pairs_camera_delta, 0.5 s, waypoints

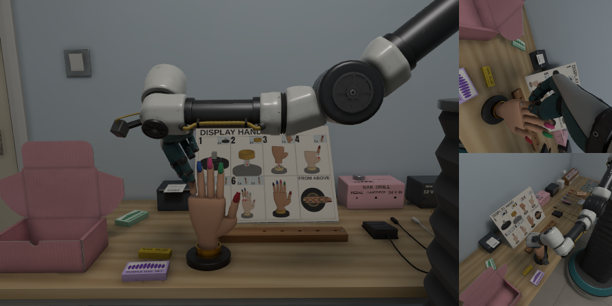R -90 50 762, 41 86 30, -41 -12 90, 6, tips 15 36 125, 23 55 125, 7 60 126, -9 40 64, -22 39 58. Base. Camera 387, -2 -98 -18

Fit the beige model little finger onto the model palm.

position x=+0 y=+10 z=+2 grip=-6 thumb thumb_x=+0 thumb_y=+5 thumb_z=-1 index index_x=+1 index_y=+0 index_z=+0 middle middle_x=-1 middle_y=-4 middle_z=-2 ring ring_x=+0 ring_y=+0 ring_z=+0 little little_x=+0 little_y=+0 little_z=+1 | base forward=+0 left=+0 turn_left=+0.0
